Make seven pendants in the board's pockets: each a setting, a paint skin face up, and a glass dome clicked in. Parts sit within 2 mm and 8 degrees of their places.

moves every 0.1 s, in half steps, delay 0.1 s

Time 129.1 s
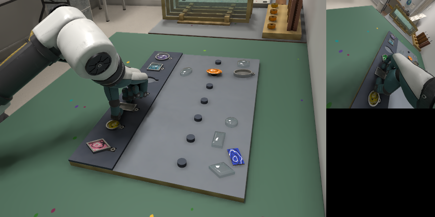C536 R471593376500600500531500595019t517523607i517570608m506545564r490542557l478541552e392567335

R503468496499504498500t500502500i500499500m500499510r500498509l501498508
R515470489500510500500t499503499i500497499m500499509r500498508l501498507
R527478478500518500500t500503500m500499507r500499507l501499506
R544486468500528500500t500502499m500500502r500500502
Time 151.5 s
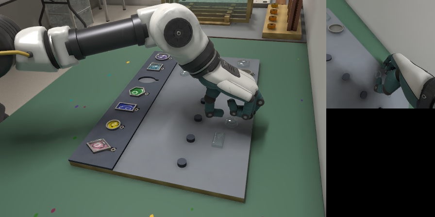C536 R527589358500600500600500495017t517524606i517569607m507543574r491541566l479539560e422541358

hold
R496496500
hold
hold
R498506501
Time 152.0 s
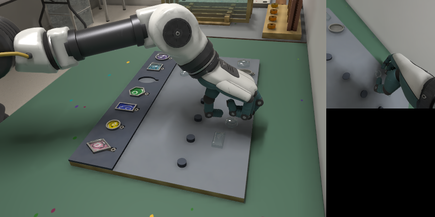C536 R527589357500600500600500495017t517524606i517569607m507543574r491541566l479539560e422542357

R501516502
R501520502
R499514503t501504500i501495500
R496510500
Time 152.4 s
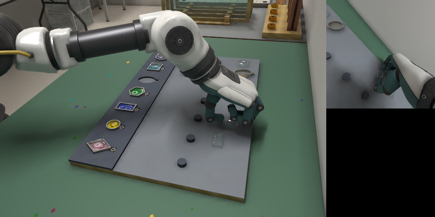C536 R527593358500600500600500495016t517524606i517568607m507543574r491541566l479539560e423541358

R496506500t501504500
Rt500503500i500495500
Rt500498500i500499500
Rt499500499i500498499m500501499r500500499l500500499
Rt500502499i501497498m500500497r499500497l501500497
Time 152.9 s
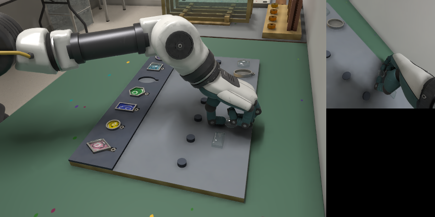C536 R527594358500600500600500495012t517527606i518564608m507543574r491541566l479539560e423541358

hold
Rt500504499i500496499m500500497r500500497
Ri500496499m500500497r500500497l500500498
R496492502m500500497l500500498
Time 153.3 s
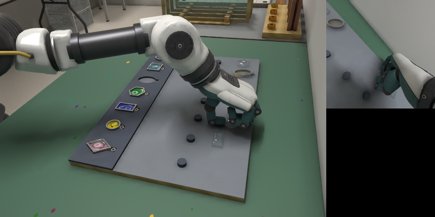C536 R527594357500600500600500495011t518528606i518564607m507543571r490541563l479539557e423541358

R496486502t500501499i501497499m500500497r500500497l500500498
R496476502m500500497l500501498
R492466502t500500499m500501498r500501498
R479462501500498500500i500497499m500501500r500501500
